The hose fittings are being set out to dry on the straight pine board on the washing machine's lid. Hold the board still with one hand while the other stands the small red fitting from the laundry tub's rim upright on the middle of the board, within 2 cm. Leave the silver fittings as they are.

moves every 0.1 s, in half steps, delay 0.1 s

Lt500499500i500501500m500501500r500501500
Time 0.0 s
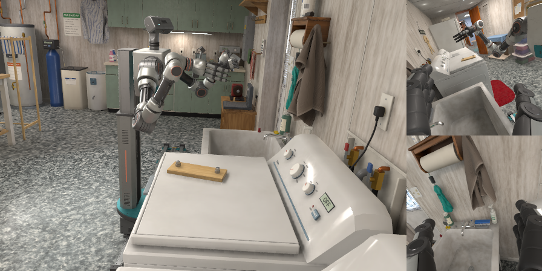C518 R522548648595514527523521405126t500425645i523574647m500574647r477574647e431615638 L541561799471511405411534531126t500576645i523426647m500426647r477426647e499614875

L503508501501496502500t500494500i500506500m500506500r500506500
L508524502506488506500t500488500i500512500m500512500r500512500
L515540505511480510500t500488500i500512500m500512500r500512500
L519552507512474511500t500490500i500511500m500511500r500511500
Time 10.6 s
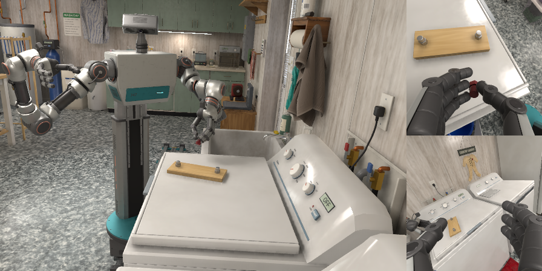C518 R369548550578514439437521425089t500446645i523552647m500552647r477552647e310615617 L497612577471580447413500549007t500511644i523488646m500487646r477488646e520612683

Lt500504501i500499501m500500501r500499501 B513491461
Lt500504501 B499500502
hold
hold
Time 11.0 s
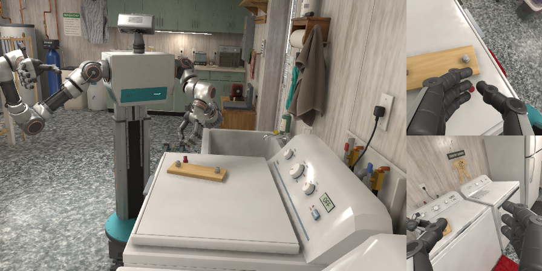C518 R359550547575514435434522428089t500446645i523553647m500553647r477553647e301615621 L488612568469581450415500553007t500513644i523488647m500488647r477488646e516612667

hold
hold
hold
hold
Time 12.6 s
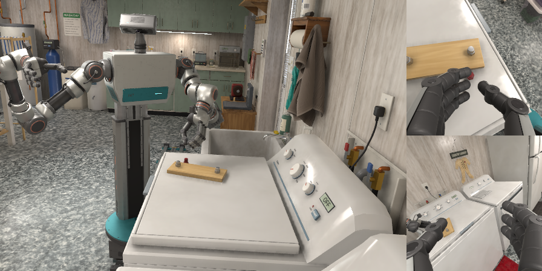C518 R361548549575514435434521428089t500446645i523553647m500553647r477553647e303615620 L490616569471580447413500548014t500516645i523485647m500485647r477485646e516614672

L496538480500484500500i500492500r500492500
L494532482500486500500
L492526484
L494522488500496500500
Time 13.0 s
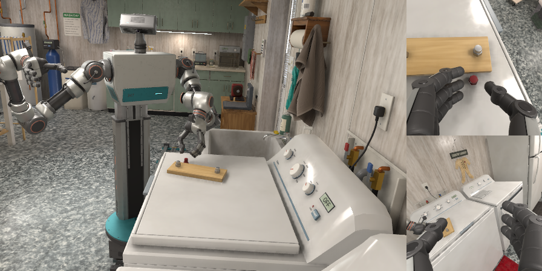C518 R361548549575514435434521428089t500446645i523553647m500553647r477553647e303615620 L489623565477580445408500538033t500526645i523475647m500476647r477475647e512617672

L496518490
L498516490
L496512490
L496508492
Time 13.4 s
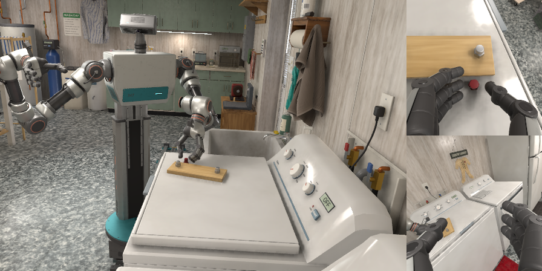C518 R361548550575514435434521428089t500446645i523553647m500553647r477553647e303615620 L488627562477580444407500537034t500527645i523475647m500475647r477475647e510618671

L498504496
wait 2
Lt500498500i500503500m500503500r500503500
Lt500492500i500509500m500506500r500508500
Lt500490500i500507500r500510500
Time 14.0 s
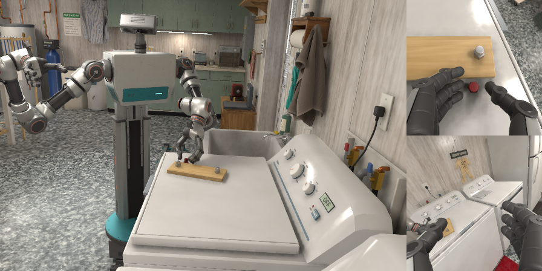C518 R361548550575514435434521428089t500446645i523553647m500553647r477553647e303615620 L488628561477580444407500537032t500526645i523476647m500476647r477476647e509618671

Lt500495500i500506500m500506500r500505500
Lt500495500i500505500m500506500r500505500
Lt500497499i500503499m500502499r500502499
Lt500491497i500505498m500505498r500505498
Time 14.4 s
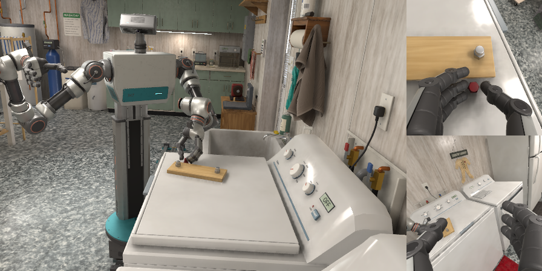C518 R361548550575514435434521428089t500446645i523553647m500553647r477553647e303615620 L488628561477580444407500537017t500519645i523484647m500483647r477484647e509618671

Lt500499500i500501500m500501500r500501500
Lt500495498i500503499m500504499r500503499
Lt500492497i500505499m500507498r500504499
Lt500488495i500507498m500508497r500506498
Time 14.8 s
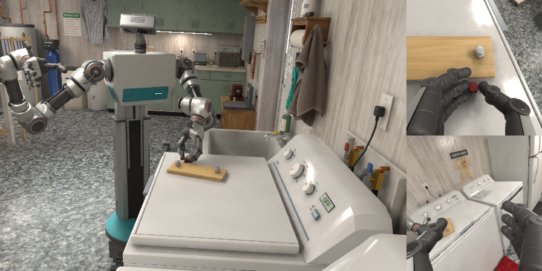C518 R361548550575514435434521428089t500446645i523553647m500553647r477553647e303615620 L488628561477580444407500537013t500515644i523487646m500485646r477487646e509618671

L500494502t500485493i500507497m500511496r500507497
L502488504t500487494i500505498r500505498
L504480506t500489496m500514495
L504474508t500491497m500516494r500504499
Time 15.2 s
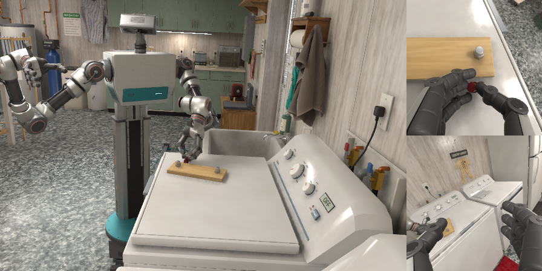C518 R361548549575514435434521428089t500446645i523553647m500553647r477553647e303615620 L488627562477580444407500537010t500511642i523494643m500483647r477491644e510618671

L504466510t500492497
L504464512i500500501r500503500
L504470510t500494498i500499501m500514495r500502500
L502478508t500495498m500513496r500501500
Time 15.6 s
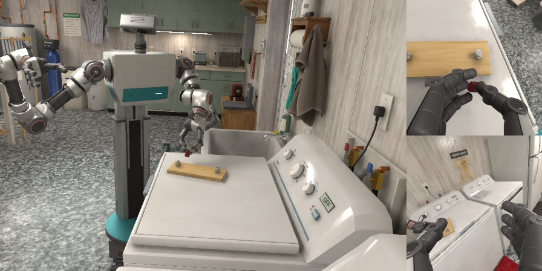C518 R361548549575514435434521428089t500446645i523553647m500553647r477553647e303615620 L489620564477580444407500537010t500511642i523495643m500483647r477491644e511616670

L502488504t500496499i500498501m500511497
Lt500497499m500510497r500499500
Lt500498500i500498501
Li500498501m500509497r500498501
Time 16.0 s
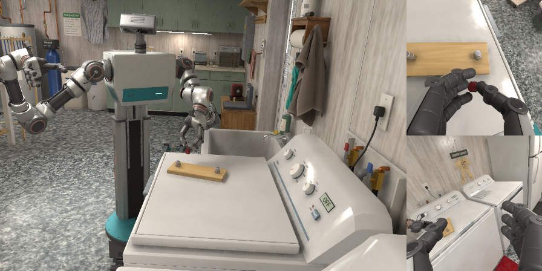C518 R361548549575514435434521428089t500446645i523553647m500553647r477553647e303615620 L489617565477580444407500537011t500512643i523493644m500483647r477491645e512615670

R504502500t500503500i500498500m500498500r500498500 L500498498t500499500i500498501
R522512502498496506500t500506500i500496500m500496500r500496500 L502494496500496500500i500499501m500509497r500500501
R544524504496492512500 L504490492500492500500
R568538509494488518500t500503500i500495500m500495500r500495500 L506486486500488500500t500498499i500499500m500507497
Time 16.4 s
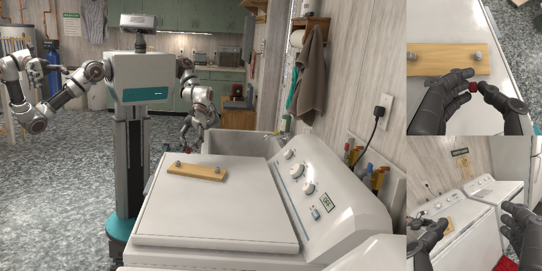C518 R364550550576516436435518427084t500449645i523550647m500550647r477550647e303615620 L490616564479580444406500535011t500514644i523491646m500485647r477490646e512615669

R584548511494484522500t500502500i500496500m500496500r500496500 L508484482500486500500t500498500i500499500m500506498
R590550511494482522500i500495500m500495500r500495500 L510484480500484500500t500499499r500499500
R592550511494482522500t500502500i500495500m500495500r500495500 L510484478500484498500
R592552511494484524500t500503500i500495500m500495500r500495500 L510488476500484500500t500498499
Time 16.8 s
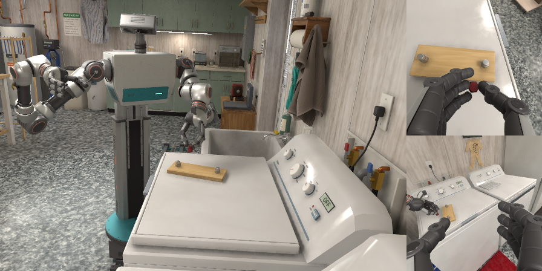C518 R383560552579525445442504419077t500451645i523545647m500545647r477545647e303614619 L492613560485580442403500525012t500515645i523490646m500486647r477490646e510612666

R592552511492482524500t500503500i500495500m500495500r500495500 L510490476498484500500t500497499
R592550509492482524500t500504500i500495500m500495500r500495500e510474462 L512492476498484500500t500495499i500501500r500501500
R592550509494484524500i500495500m500495500r500495500e519472454 L512494476500484500500t500494498m500506498
R594550511494482524500t500504500i500495500m500495500r500495500e527472450 L512498476500484500500
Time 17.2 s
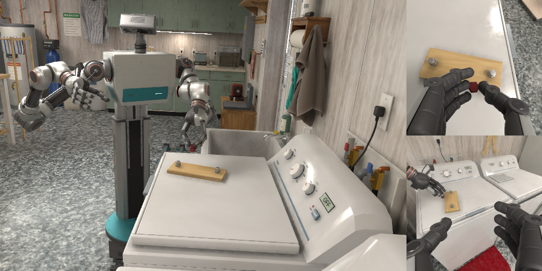C518 R403572555580537453453490412069t500454645i523540647m500540647r477540647e304609612 L494611555492580440401500513012t500515645i523490646m500486647r477490646e508609663

R594552511494482524500t500504500i500495500m500495500r500495500e541478446 L510500476500484500500
R592552509492482524500t500504500i500495500m500495500r500495500e557494447 L510500478500486498500t500496499
R592552509492482524500t500504500i500495500m500495500r500495500e573504449 L510502478500486498500t500497499i500499500m500506498r500499500
R594550509494484524500t500505500i500495500m500495500r500495500e583508451 L508502480498486500500
